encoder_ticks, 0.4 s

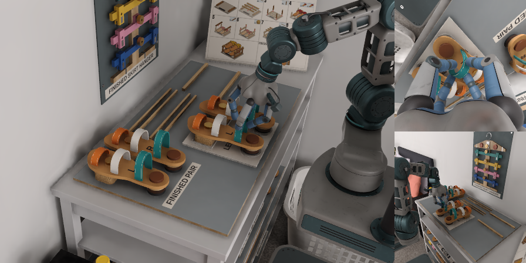R joints 80 -120 -2 120 14 48 25, 395 14 121, 26 1 -96, 96 6 26, 26, tips 0 -22 157, 30 0 159, 0 23 157, -30 0 160. Torso joints 502. Base. Camera 37 1078 876, 34 -73 -59, -88 -47 6
2960,685,2027,3415,2205,2600,2329,26,0,-22,157,30,0,159,0,23,157,-30,0,160,502,0,0,2048

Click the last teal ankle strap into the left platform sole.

2958,692,2046,3428,2194,2570,2337,26,0,-22,157,6,0,150,0,22,157,-5,0,149,501,0,0,2048
